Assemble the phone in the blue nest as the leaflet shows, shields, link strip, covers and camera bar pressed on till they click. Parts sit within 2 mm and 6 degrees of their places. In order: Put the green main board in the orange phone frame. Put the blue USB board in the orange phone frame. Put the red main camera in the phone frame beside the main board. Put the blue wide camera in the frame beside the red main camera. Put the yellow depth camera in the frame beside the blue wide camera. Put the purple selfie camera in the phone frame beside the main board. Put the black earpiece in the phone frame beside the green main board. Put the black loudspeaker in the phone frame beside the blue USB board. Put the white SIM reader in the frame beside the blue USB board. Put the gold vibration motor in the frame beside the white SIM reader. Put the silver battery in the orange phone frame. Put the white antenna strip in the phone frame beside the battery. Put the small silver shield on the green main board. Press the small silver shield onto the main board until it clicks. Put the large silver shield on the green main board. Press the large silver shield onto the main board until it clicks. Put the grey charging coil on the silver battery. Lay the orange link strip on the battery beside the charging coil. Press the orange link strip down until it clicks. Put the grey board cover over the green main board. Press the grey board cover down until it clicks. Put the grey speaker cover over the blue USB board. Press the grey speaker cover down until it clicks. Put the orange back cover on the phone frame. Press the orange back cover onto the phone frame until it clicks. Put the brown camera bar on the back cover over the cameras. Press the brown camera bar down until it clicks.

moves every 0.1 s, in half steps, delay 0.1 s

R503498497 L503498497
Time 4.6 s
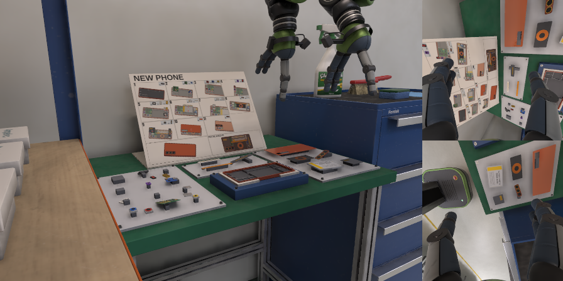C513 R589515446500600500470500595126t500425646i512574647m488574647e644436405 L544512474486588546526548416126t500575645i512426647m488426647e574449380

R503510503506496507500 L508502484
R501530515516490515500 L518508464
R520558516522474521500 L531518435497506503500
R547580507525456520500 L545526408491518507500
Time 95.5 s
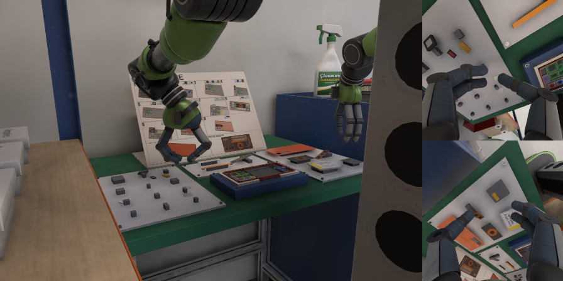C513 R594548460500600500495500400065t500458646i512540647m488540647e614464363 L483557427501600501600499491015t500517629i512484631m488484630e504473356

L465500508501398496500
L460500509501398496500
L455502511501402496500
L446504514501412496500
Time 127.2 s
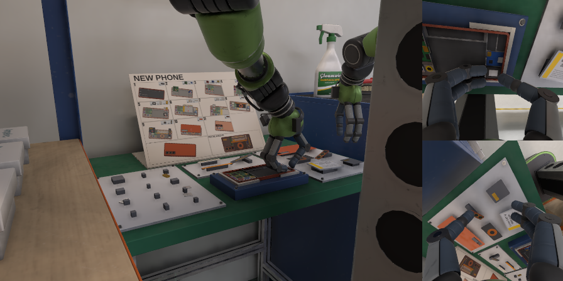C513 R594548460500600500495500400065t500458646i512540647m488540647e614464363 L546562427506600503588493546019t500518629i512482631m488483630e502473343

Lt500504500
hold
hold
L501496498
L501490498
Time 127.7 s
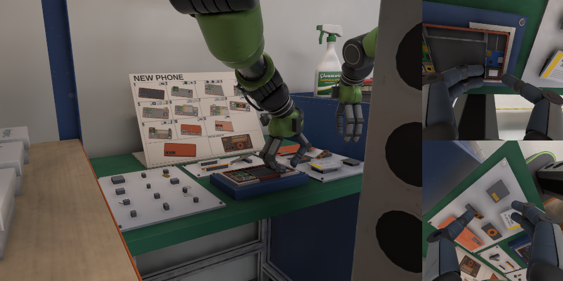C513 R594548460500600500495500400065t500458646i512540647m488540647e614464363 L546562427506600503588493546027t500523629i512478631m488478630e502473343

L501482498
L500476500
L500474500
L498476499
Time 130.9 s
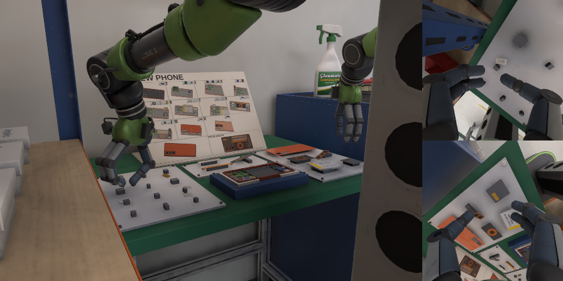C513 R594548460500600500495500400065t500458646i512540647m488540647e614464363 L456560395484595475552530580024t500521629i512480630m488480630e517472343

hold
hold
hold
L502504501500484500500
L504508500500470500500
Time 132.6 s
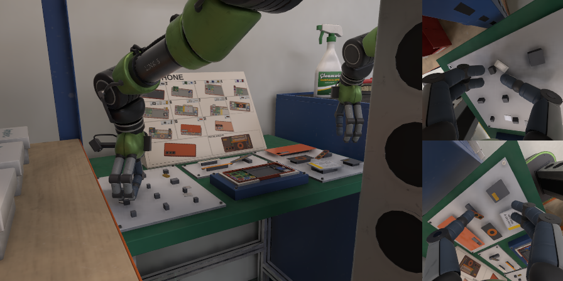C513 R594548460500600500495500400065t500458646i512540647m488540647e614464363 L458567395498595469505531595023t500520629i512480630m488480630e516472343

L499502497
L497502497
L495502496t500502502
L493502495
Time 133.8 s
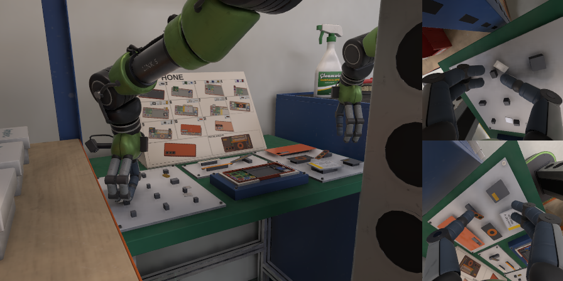C513 R594548460500600500495500400065t500458646i512540647m488540647e614464363 L456567395498595470505530595025t500521630i512480630m488480630e516472344

L500464500t500499499
L503466499t500498498
L501474498
L501484498
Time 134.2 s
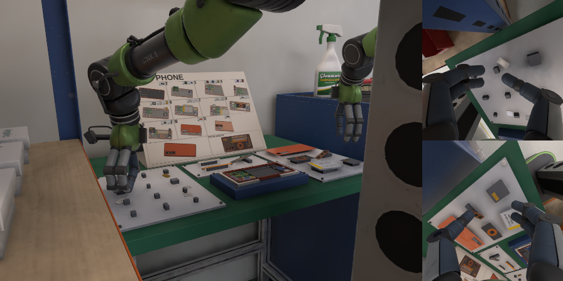C513 R594548460500600500495500400065t500458646i512540647m488540647e614464363 L456563395498595469505531595026t500523631i512480630m488480630e517472343

L500492500t500499500
hold
hold
L507498522501506498500t500501500i500499500m500499501
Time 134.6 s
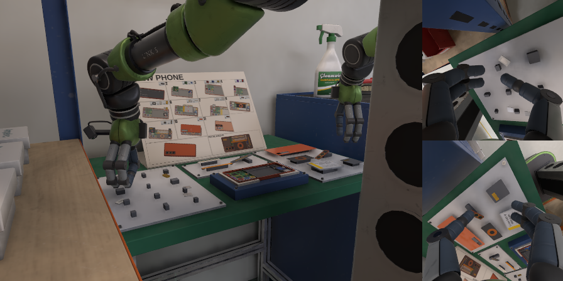C513 R594548460500600500495500400065t500458646i512540647m488540647e614464363 L456560394498595469505531595024t500521630i512480630m488480630e518472342

L511498545501516496500
L514496559502538490500
L515498557503560482500
L511498549505578476500
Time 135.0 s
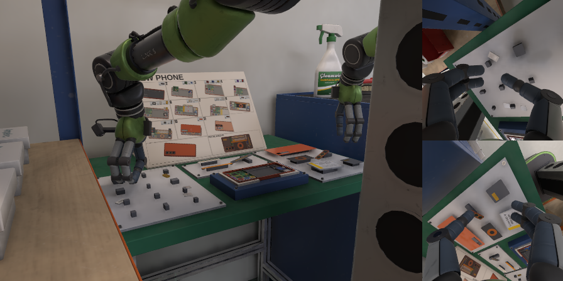C513 R594548460500600500495500400065t500458646i512540647m488540647e614464363 L458560401497595470518530594026t500522630i512479631m488479631e515473344

L511498540506590472500
L509498533506596472500
L507498528506598472500
L506498524506600472500
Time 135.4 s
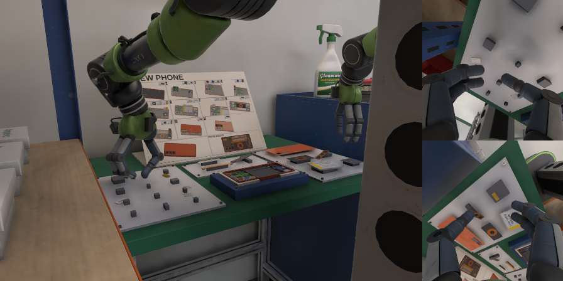C513 R594548460500600500495500400065t500458646i512540647m488540647e614464363 L459560407497596473559524577026t500522630i512479631m488479631e508473350

L506498519505600474500
L505496515505600476500
L504496512506600479500
L503496510508600484500
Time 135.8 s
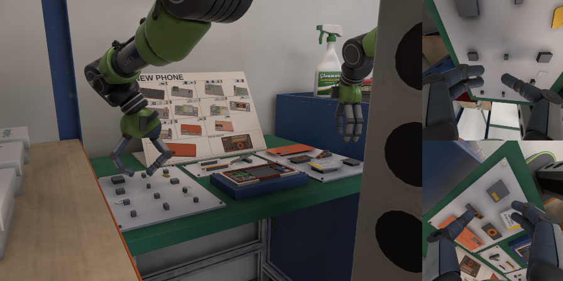C513 R594548460500600500495500400065t500458646i512540647m488540647e614464363 L460560411496598478596509526026t500522630i512479631m488479631e500473358

L504496508512600490500
L503496503514600497500
L504496501515602501500
L503496499512602502500
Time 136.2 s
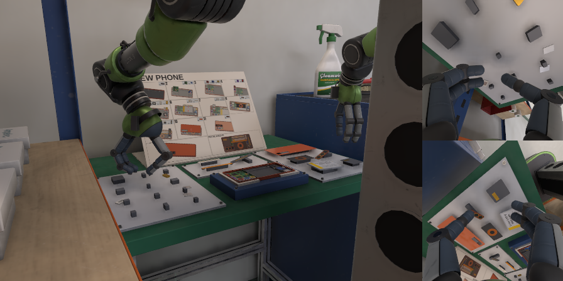C513 R594548460500600500495500400065t500458646i512540647m488540647e614464363 L460559413493599487597504477026t500522630i512479631m488479631e498473362

L503496497507602503500
L500498496502602501500
L500498494496602499500
L496500492491602496500
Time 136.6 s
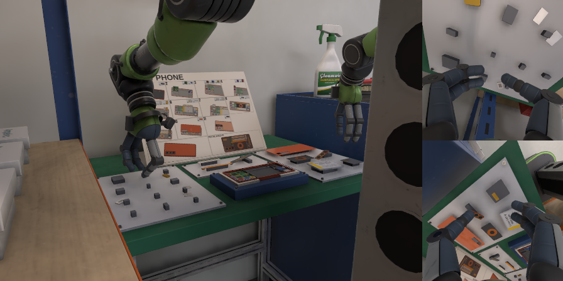C513 R594548460500600500495500400065t500458646i512540647m488540647e614464363 L460559413487599499563508423026t500522630i512479631m488479631e501473359

L497500490486602493500
L494502487482600487500
L493502485478600483500
L491502479482600485500
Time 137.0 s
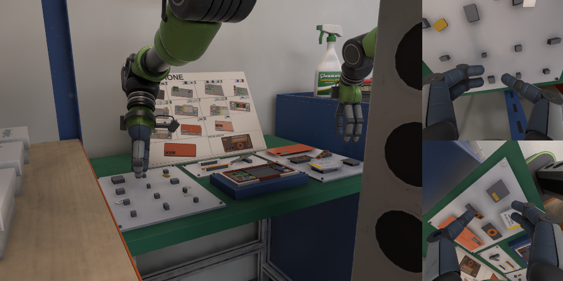C513 R594548460500600500495500400065t500458646i512540647m488540647e614464363 L459559411492600498510499401026t500522630i512479631m488479631e502473359

L490500471488598487500
L486500456495590492500
L484500445500576496500
L482500440501550498500
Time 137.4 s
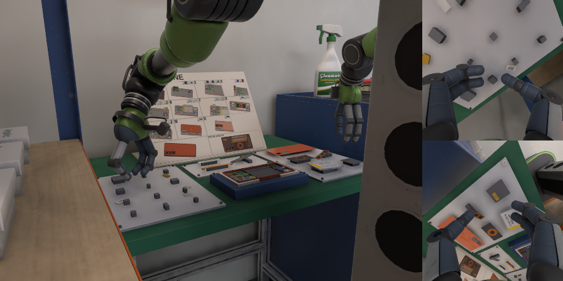C513 R594548460500600500495500400065t500458646i512540647m488540647e614464363 L457559406497600494457494410026t500522630i512479631m488479631e504473356

L481500442
L486506458
L491510478
L497512490
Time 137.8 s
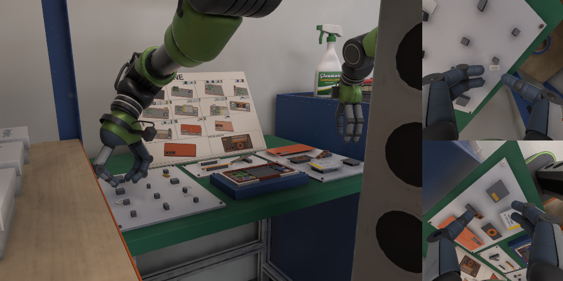C513 R594548460500600500495500400065t500458646i512540647m488540647e614464363 L455560398497600495443495418026t500522630i512479631m488479631e509473348

L501510498
hold
hold
hold
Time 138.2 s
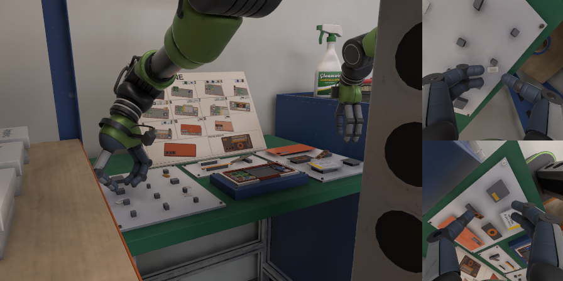C513 R594548460500600500495500400065t500458646i512540647m488540647e614464363 L454562397497600495443494418026t500522630i512479631m488479631e509473348

L499518497502502501500
L499534497
L499540497
L499534497500502500500
L501526498
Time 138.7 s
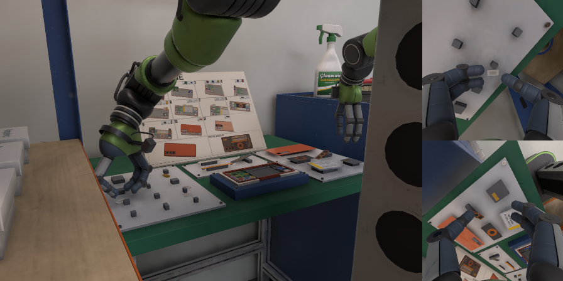C513 R594548460500600500495500400065t500458646i512540647m488540647e614464363 L454566397497600496443495418026t500522630i512479631m488479631e508473349

L500516500
L500510500
hold
hold
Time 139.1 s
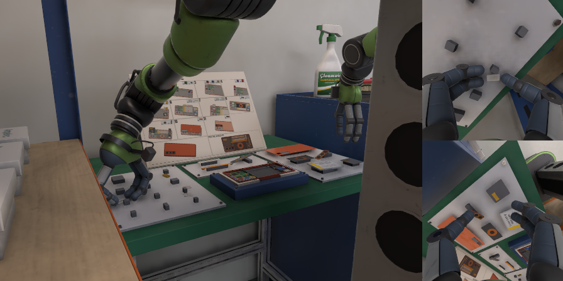C513 R594548460500600500495500400065t500458646i512540647m488540647e614464363 L454569397497600496442495419026t500522630i512479631m488479631e507473350

L501502498
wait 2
Lt500495500i500505500m500505500
hold
Lt500495500m500505500
Lt500495500i500505500m500505500
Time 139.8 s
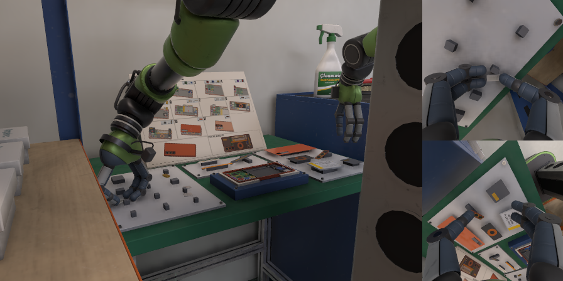C513 R594548460500600500495500400065t500458646i512540647m488540647e614464363 L454569397497600496442495419018t500518630i512483630m488483630e507473350

Lt500495500i500505500m500505500
Lt500495500m500505500
Lt500495500i500505500m500499500
Lt500499499i500500501m500501499
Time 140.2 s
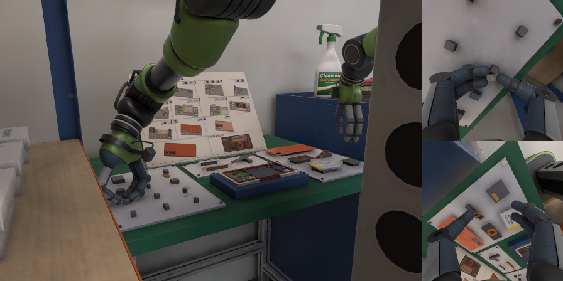C513 R594548460500600500495500400065t500458646i512540647m488540647e614464363 L454569397496600496442494419011t500515630i512487631m488485631e507473350

Lt500498498i500501499m500503498
Lm500505498
L501500498
L501494498m500503499
L501488498
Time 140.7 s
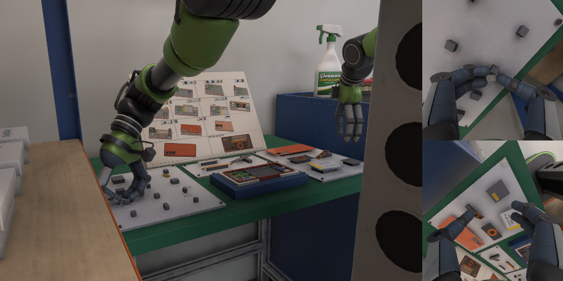C513 R594548460500600500495500400065t500458646i512540647m488540647e614464363 L454569397497600496442495419011t500514629i512488630m488485631e507473350

L501480498
L501472498
L500466500
L502468501
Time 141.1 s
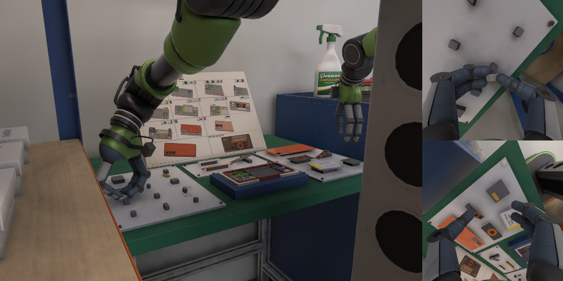C513 R594548460500600500495500400065t500458646i512540647m488540647e614464363 L454566397497600496442495419011t500514629i512488630m488485631e508473349

L502474501
L503482499
hold
hold
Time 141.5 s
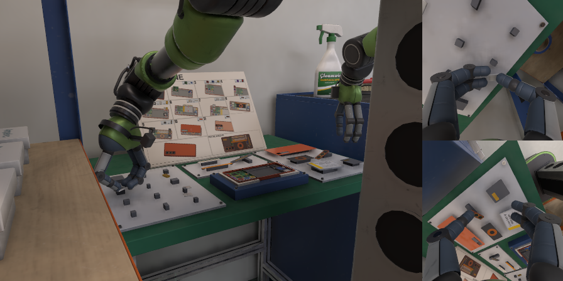C513 R594548460500600500495500400065t500458646i512540647m488540647e614464363 L454562397497600496442495419011t500514629i512488630m488485631e509473347

L500498500
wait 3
L518484509
L540470519501502498500
L575464534501518498500
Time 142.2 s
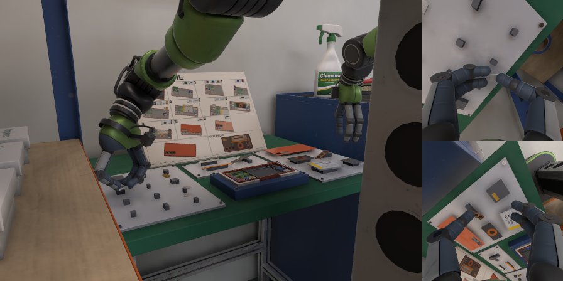C513 R594548460500600500495500400065t500458646i512540647m488540647e614464363 L454561397497600496442494419011t500514629i512488630m488485631e509473347

L600468546501538498500
L615480552501562498500
L614488554501582496500
L606494548502596494500
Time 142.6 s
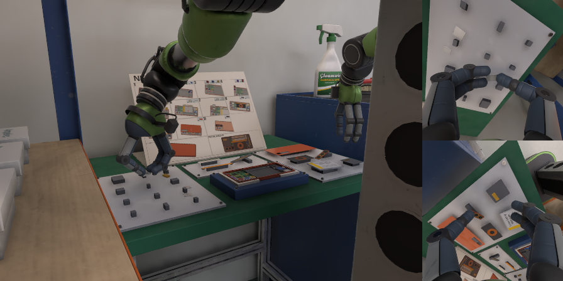C513 R594548460500600500495500400065t500458646i512540647m488540647e614464363 L468556404496600496429495430011t500514629i512488630m488485631e509473342

L596496545502602494500
L590500540501604496500
L584500538503604497500
L580500536503604497500
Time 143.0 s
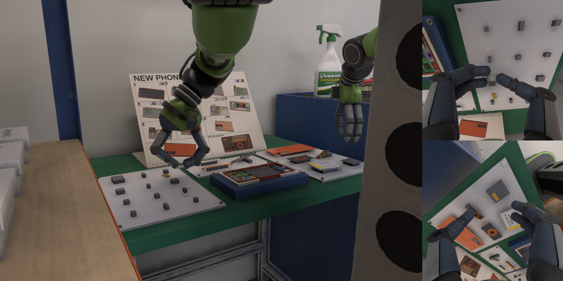C513 R594548460500600500495500400065t500458646i512540647m488540647e614464363 L485555412497600498403497477011t500514629i512488630m488485631e506472336

L580500536503604497500
L580498538503604499500
L582500537504604500500
L587500541504604501500
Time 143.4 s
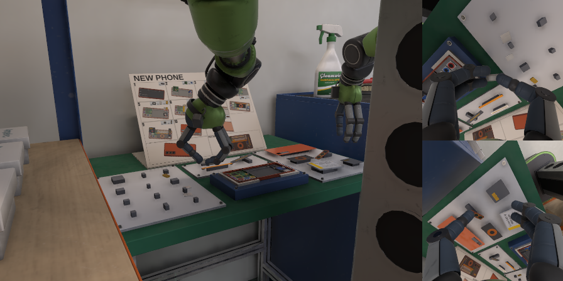C513 R594548460500600500495500400065t500458646i512540647m488540647e614464363 L498555418498600501406497534011t500514629i512488630m488485631e502471332

L595500544504602501500
L610500554504600501500
L622500561504592501500
L626504562504568501500
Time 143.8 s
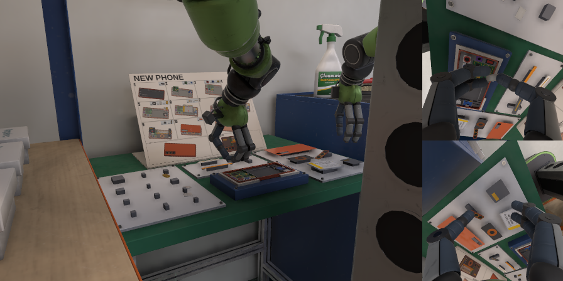C513 R594548460500600500495500400065t500458646i512540647m488540647e614464363 L513555425497600503440496580011t500514629i512488630m488485631e499471333

L618510557502542501500
L596516547
L573520534
L544520521
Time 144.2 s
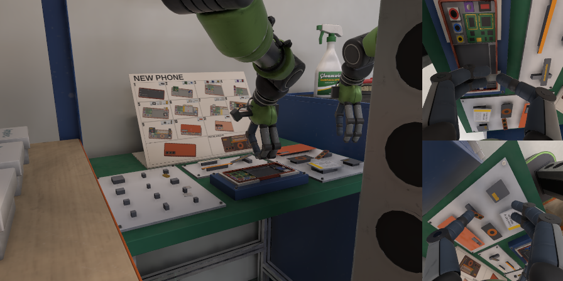C513 R594548460500600500495500400065t500458646i512540647m488540647e614464363 L532557435497600505467494594011t500514629i512488630m488485631e501473344

L521518508
L507514503
L500510500501500498500
L500504500
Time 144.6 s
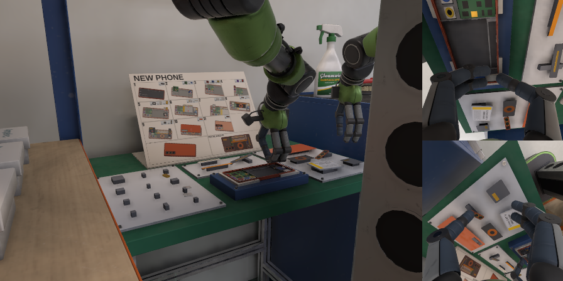C513 R595548460500600500495500400065t500458646i512540647m488540647e614464363 L538560437498600505468495595011t500514629i512488630m488485631e504473349

hold
hold
L501506498t500498500m500504498
L501514498
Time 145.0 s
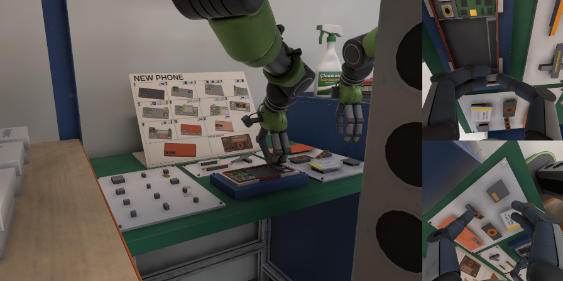C513 R594548460500600500495500400065t500458646i512540647m488540647e614464363 L538561438499600505468495594011t500514629i512488630m488485631e504473349

L501516498
L501514498
hold
L499508497
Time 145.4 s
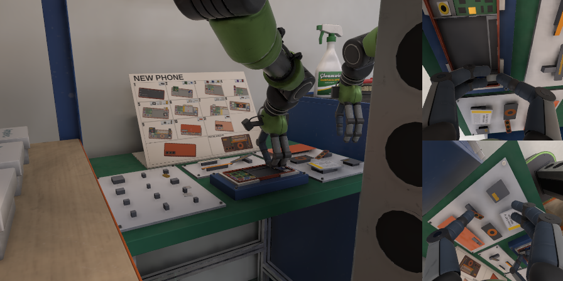C513 R594548460500600500495500400065t500458646i512540647m488540647e614464363 L538563438499600505468494594011t500514630i512488630m488485631e504473350

hold
L499506497
hold
hold
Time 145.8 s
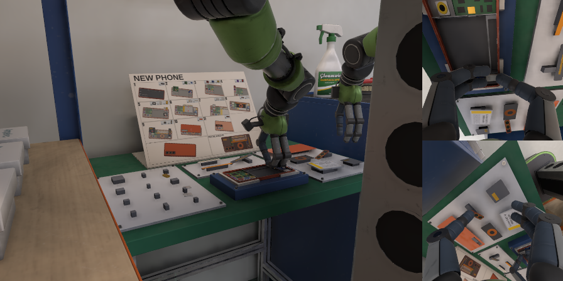C513 R594548460500600500495500400065t500458646i512540647m488540647e614464363 L538563438499600506468494594010t500514629i512488630m488484631e504473350

Lt500499500m500502499
Lt500501500m500501500
Lt500502500i500498500m500499500
Lt500503500i500497500m500497500
Lt500505501i500495500m500495500
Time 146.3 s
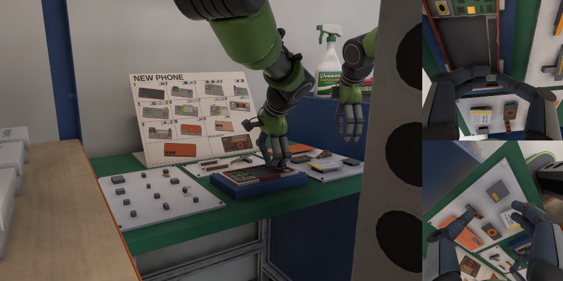C513 R594548460500600500495500400065t500458646i512540647m488540647e614464363 L538563438499600506468494594011t500514628i512488630m488484631e504473350

Lt500508501i500493500m500494500
Lt500509502m500497500
Lt500505501i500496501
hold
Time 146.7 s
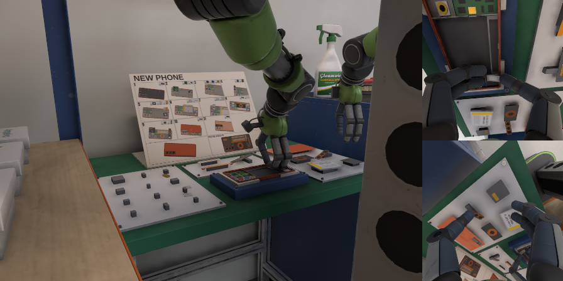C513 R595548460500600500495500400065t500458646i512540647m488540647e614464363 L538564437499600505468494595023t500521629i512482630m488479631e504473350

Li500498501
L501498498i500499500
L501494498t500499500
L501486498
L501478498
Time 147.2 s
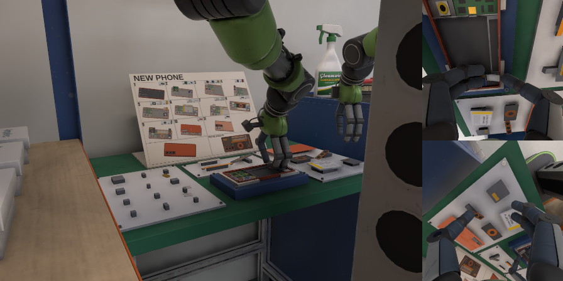C513 R594548460500600500495500400065t500458646i512540647m488540647e614464363 L538563437499600505468494594026t500522629i512479631m488479631e504473350

L500474500
L500474500
L498478499
L499484497
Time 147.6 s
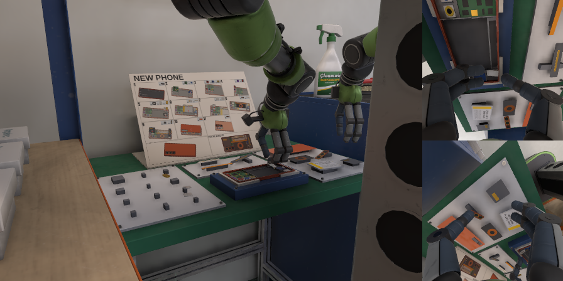C513 R594548460500600500495500400065t500458646i512540647m488540647e614464363 L538559437499600505468494594026t500522629i512479631m488479631e504473349

hold
hold
L500498500
hold
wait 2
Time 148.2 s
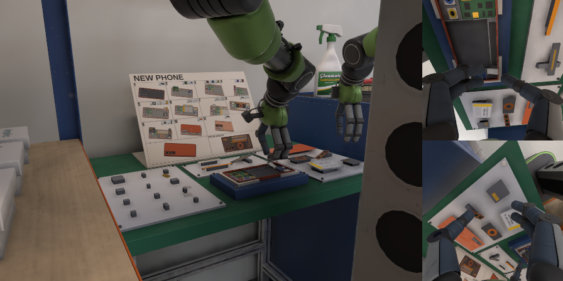C513 R594548460500600500495500400065t500458646i512540647m488540647e614464363 L538558437499600505468495595026t500522629i512479631m488479631e503473348

L503500503500488500500
L507500509501474498500
L509502510501454496500
L509502510503436493500
L507502509503422493500
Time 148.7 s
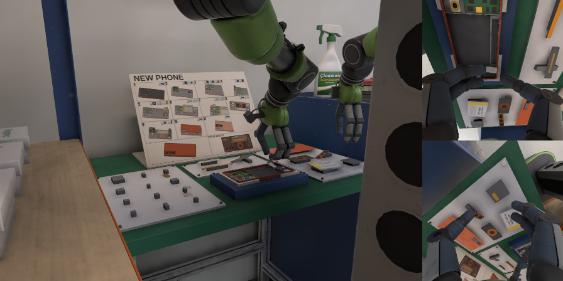C513 R594548460500600500495500400065t500458646i512540647m488540647e614464363 L539558438499600505457495590026t500522629i512479631m488479631e505473351

L505500508504414491500
L506500507504408491500
L504500506504406491500
L504500506502406490500
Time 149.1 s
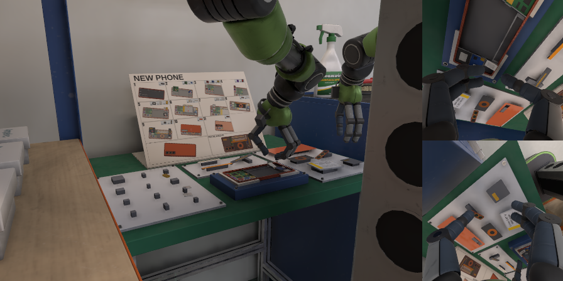C513 R595548460500600500495500400065t500458646i512540647m488540647e614464363 L540558440502600507421497561026t500522629i512479631m488479631e509473357

L504500506502406490500
L504500506500408487500
L504502506500408487500
L504502506499408487500
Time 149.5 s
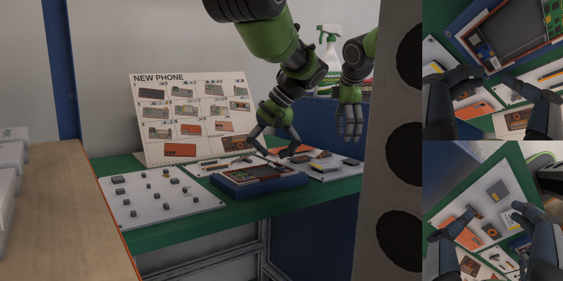C513 R595548460500600500495500400065t500458646i512540647m488540647e614464363 L541558441503599510401502512026t500522629i512479631m488479631e514472365

L505502504499406487500
L504502506499406487500
L504502506499406485500
L504502506497408484500
